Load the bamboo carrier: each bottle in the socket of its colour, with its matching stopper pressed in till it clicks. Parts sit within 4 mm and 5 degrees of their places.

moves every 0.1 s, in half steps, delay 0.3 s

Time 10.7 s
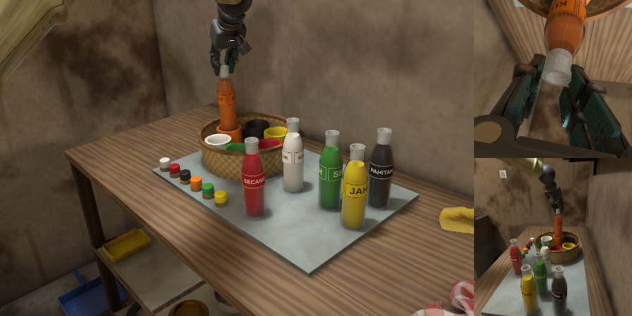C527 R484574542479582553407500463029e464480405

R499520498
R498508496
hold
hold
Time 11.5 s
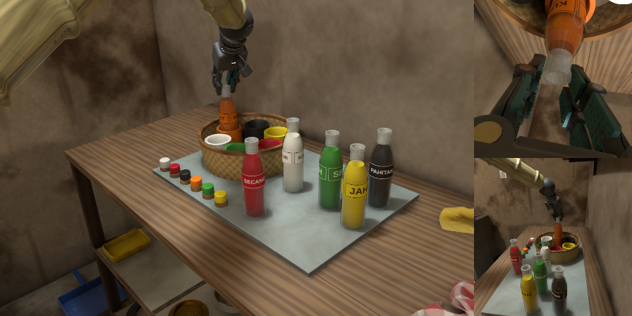C527 R485587542479582554407500463029e468486407

hold
hold
hold
hold
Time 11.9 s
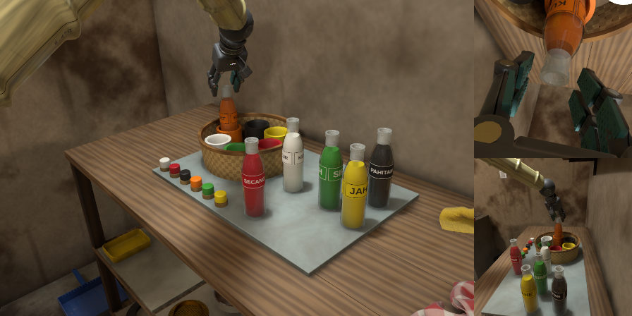C527 R484588542479582554407500463054e468486407

R500472500
R503444496
R518436479500502500500
R540450460500504500500
R564468441498506501500
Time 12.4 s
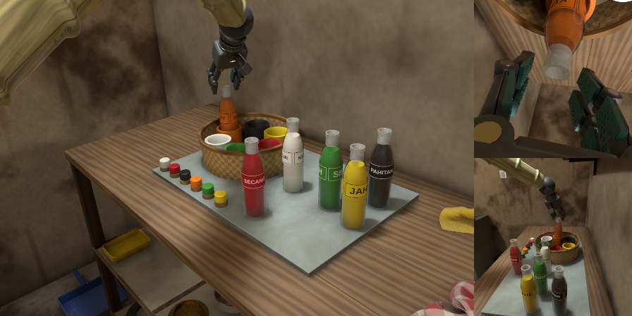C527 R485584542479582554407500463054e467485407

R578480429498508501500e529470444
R579488423500508500500e532476442
R579494423500508500500e536482440
R581500422500508500500e539486441
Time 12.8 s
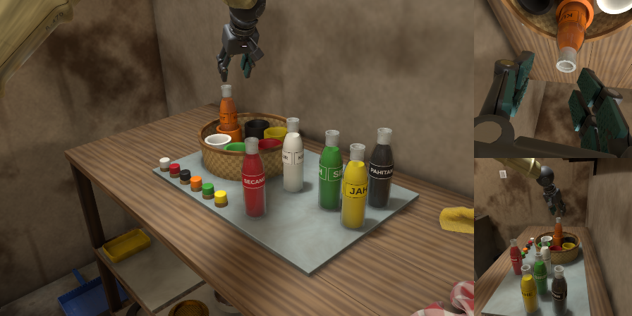C527 R495575532481582554406500467054e469478399

R581502422500508500500
R579504423498508501500
R581504422498510501500
R581504422499510498500
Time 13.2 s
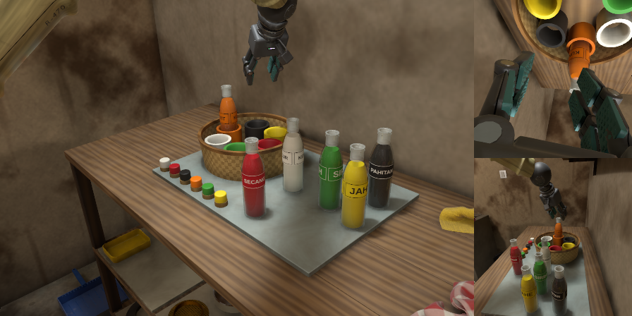C527 R513574515485582556404500473054e477473386

R581504422499508498500
R581504422500508500500
R579504423500508500500
R581506422500510500500e525504453
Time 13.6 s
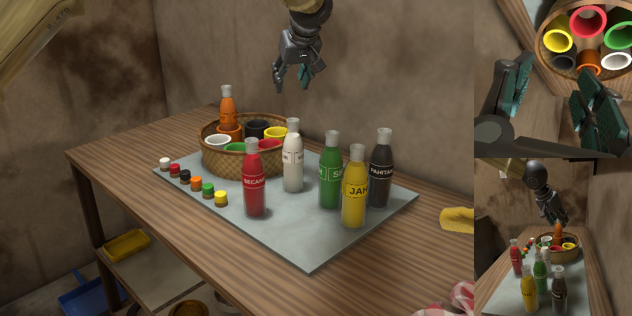C527 R530575499488582556402500479054e485472373

R579506423500510500500
R579506423497508499500
R579508423497508499500
R579514423500508500500
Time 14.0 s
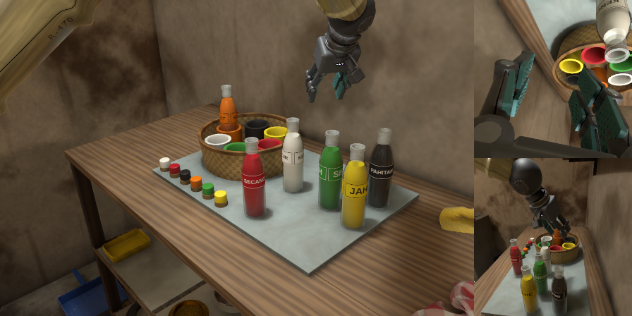C527 R548576481492582557401500486054e492473361

R574518426500508500500
R563522436500510500500
R547522452500510500500
R521514475
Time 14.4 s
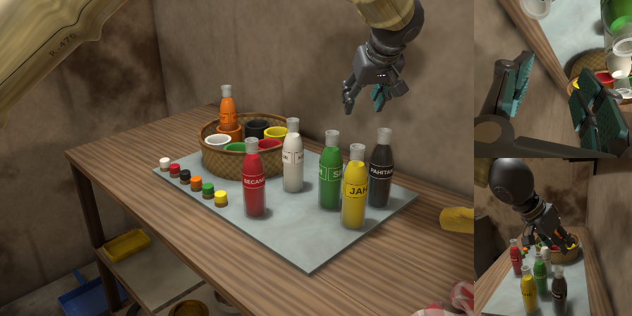C527 R566579465495582557400500492054e499476350

R505504493499502498500
R498498501
hold
hold
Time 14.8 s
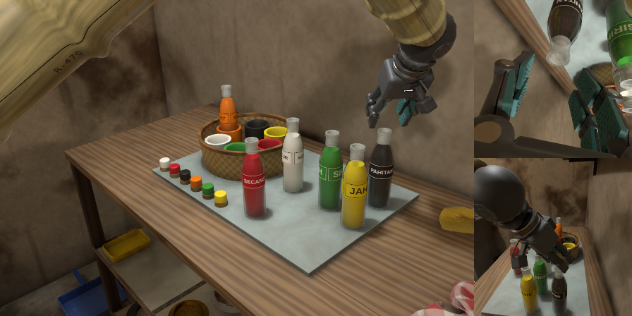C527 R574582456498582558400499497054e503480343

hold
R498518508
R497534515
R498542517
